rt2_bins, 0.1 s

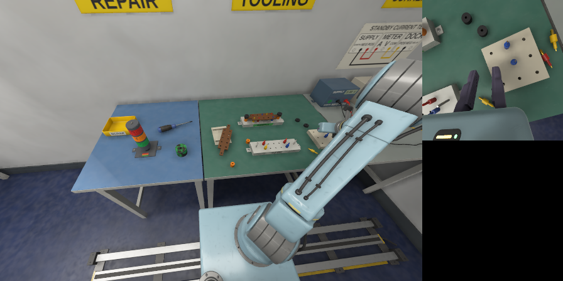R 443 -433 90, 64 -13 -76, -21 -98 -1, 25. Base. Camera 17 177 585, 64 -6 -77, -10 -100 0

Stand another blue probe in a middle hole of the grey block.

0 128 120 128 127 128 127 168 128 128 128
